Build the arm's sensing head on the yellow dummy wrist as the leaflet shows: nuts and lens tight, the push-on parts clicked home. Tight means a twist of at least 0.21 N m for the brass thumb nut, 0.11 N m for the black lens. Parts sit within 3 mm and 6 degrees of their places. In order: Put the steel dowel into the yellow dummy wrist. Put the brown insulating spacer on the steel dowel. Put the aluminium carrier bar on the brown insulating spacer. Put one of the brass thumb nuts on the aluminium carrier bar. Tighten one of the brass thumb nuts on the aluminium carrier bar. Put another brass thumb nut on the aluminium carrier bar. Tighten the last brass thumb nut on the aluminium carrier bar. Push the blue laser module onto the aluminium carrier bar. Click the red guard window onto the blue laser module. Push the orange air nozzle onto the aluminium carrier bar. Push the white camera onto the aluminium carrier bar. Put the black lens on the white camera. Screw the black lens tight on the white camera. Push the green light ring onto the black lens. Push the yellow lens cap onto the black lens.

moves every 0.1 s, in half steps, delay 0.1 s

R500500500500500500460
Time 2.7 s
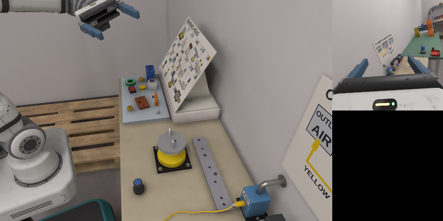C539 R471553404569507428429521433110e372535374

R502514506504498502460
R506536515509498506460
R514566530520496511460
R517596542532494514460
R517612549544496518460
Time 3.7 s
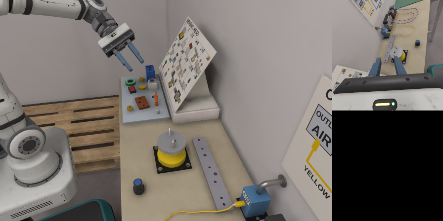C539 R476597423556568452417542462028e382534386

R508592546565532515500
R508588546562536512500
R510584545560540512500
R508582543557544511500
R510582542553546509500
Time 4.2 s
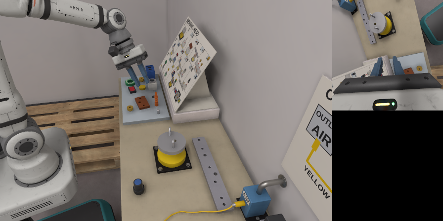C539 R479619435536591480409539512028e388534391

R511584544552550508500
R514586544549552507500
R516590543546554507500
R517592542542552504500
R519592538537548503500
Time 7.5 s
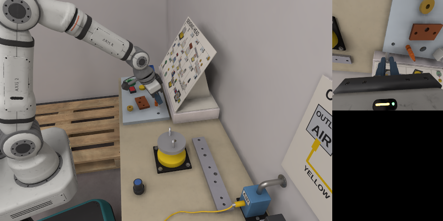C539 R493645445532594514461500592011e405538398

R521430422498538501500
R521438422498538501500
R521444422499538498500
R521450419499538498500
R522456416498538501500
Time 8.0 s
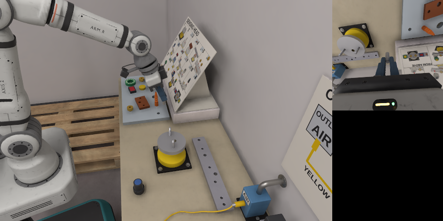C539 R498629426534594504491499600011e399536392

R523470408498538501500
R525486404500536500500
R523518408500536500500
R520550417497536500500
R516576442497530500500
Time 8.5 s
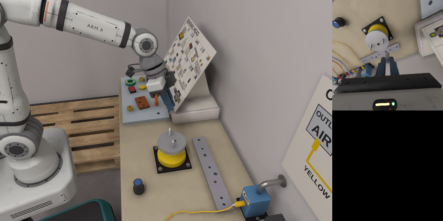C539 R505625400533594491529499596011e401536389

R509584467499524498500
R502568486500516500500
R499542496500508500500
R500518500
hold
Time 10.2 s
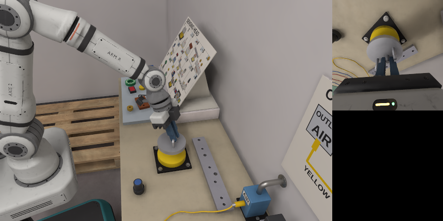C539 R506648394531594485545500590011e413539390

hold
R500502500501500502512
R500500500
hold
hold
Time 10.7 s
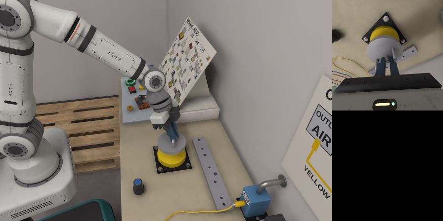C539 R506648394531594485544500590016e413539390

hold
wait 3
R497492500
R494484502500500500540
R489468508500500500540
R483454517500500500540
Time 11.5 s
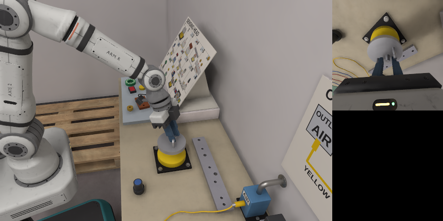C539 R506647394530594485544500590025e412539390

R471442542500500500532
R461436567
R456442587
R457454599
R457468606
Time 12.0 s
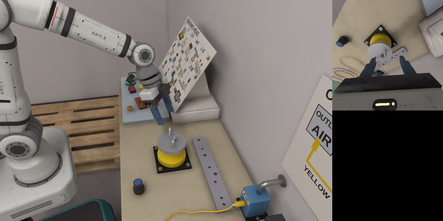C539 R497632407531594485544500590066e399536391

R457480609501498502500
R457492609502486503500
R460500606503470505500
R466508595505450507500
R473512583505434504500
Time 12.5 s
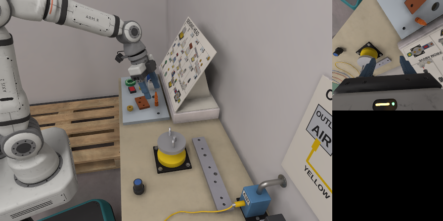C539 R486627436531594489535500594066e396536395

R478516569503426498500
R481518563501424494500
R482522557494424495500
R483526549487426495500
R483528546484426494500
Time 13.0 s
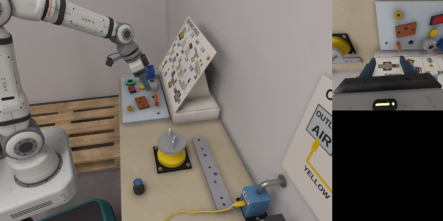C539 R479632456532594510462503593066e396536397

R484530543484426494500
R486534539485426493500
R487540536485428493500
R486542532485428496500
R486546529483428500500
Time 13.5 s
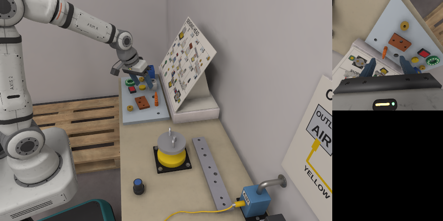C539 R475640466529594516416517552066e399537402

R487552524481428508500
R485558518483430517500
R488560514488434521500
R489558508492440523500
R492546506495456518500
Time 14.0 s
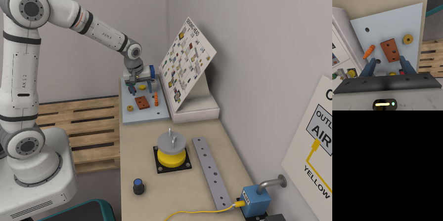C539 R471655472508599515401510487066e411542412

R495532503498474511500
R496516501499488506500
hold
hold
hold
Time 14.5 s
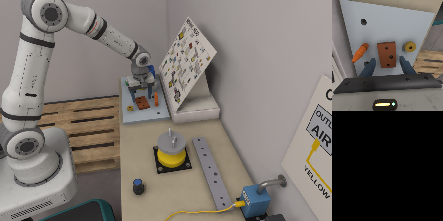C539 R470663473495599513406500465066e418546417

hold
R500512500
R498524501
R500524503
R500518503500500500460
R498512501500500500460
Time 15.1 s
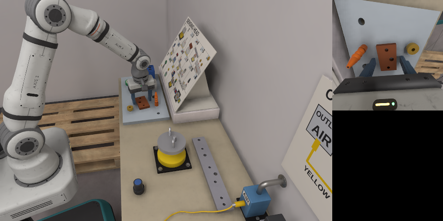C539 R470667473495599513406500465066e419548419

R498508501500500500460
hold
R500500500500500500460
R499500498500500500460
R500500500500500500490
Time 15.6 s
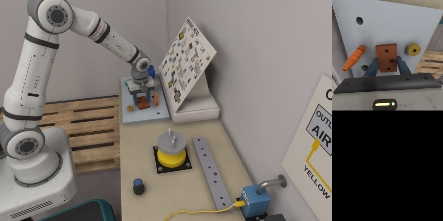C539 R469668473495599513406500465050e420548419

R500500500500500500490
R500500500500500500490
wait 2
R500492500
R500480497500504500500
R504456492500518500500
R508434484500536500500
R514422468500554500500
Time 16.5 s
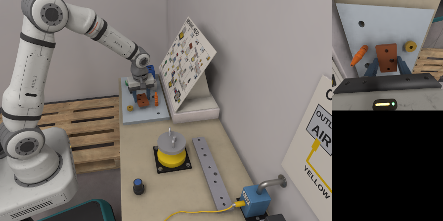C539 R470662472496599513403500474050e418547417

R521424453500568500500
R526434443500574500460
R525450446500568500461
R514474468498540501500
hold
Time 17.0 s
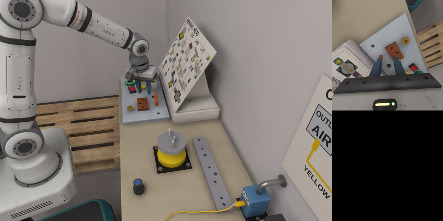C539 R476644459505599513406500534023e408540404

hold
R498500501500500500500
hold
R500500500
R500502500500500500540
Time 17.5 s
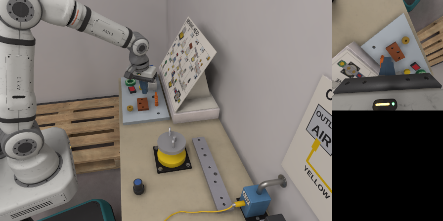C539 R476644460505599513406500535000e408540405

R496510508500494500540
R489520520500484500540
R485528528502474499540
R483530532503468500540
R484532529503464500540
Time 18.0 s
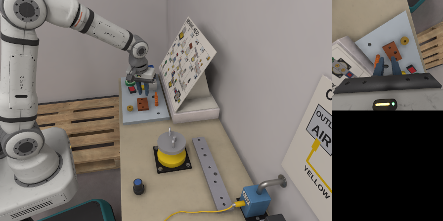C539 R473649464503599514402500521024e410541407

R488536525503464500538
R490540517503466500500
R494542512504468499500
R496536508503476498500
R498526504502486499500
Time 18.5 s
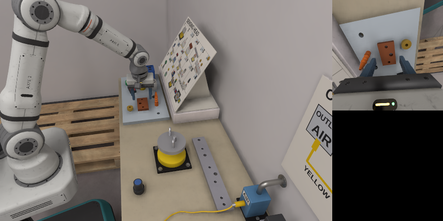C539 R471660470498599517401500488066e416544413

R498514501
R500504500500498500500
hold
hold
R500512500
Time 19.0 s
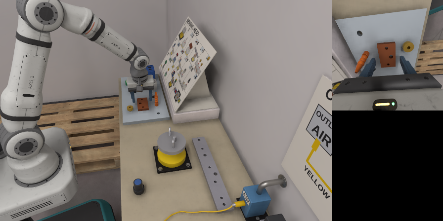C539 R470662470497599517401500485066e417545414

R501524502
R501526504
R500518503500500500460
R498510501500500500460
R498506501500500500460
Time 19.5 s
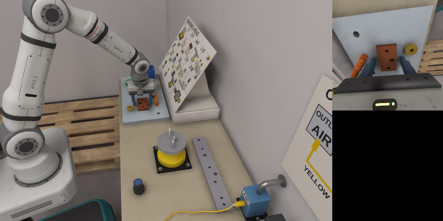C539 R470667470497599517401500485059e419547416

R500504500500500500460
R500502500500500500460
R500500500500500500490
R500500500500500500490
R500500500500500500490
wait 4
R500492500
R500480500500504500500
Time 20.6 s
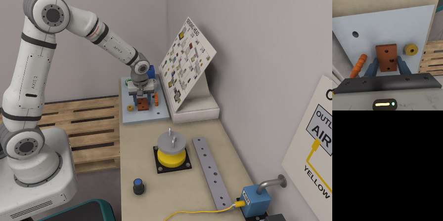C539 R470668470497599517401500485050e419547417

R504454495502520499500
R506430488502538499500
R512416472500556500500
R518414460498570501500
R524424451500576503500
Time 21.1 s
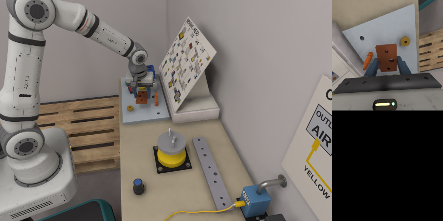C539 R473652466504598517402500519050e409540407

R527438444500578500500
R528452439500578500500
R527460437500578500500
R527466437500578500500
R528472436498576501500
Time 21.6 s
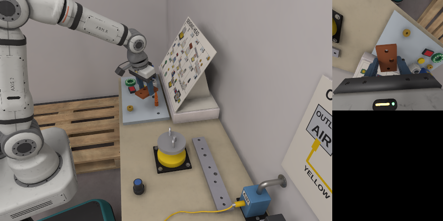C539 R480637451514598511440499580050e402537398

R528476436498576501500
R527480434500578500500
R526482433499578498500
R526484433499578498500
R526490433498578501500
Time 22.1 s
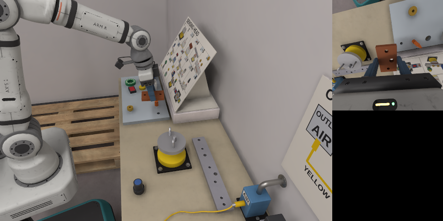C539 R487632434517598500501499600050e401536395

R526492430498578501500
R530494428500576500500
R527498424500576500500
R530504420500578500500
R532508416499576498500
